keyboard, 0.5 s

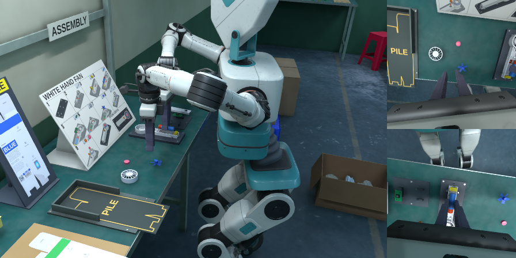R -85 700 1338, 0 100 0, -27 0 -96, 17. L -123 649 1094, 0 100 0, 2 0 100, 26. Base. Camera 755, 2 47 88, 100 -4 0

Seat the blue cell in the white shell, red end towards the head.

R> d1 f16 x4
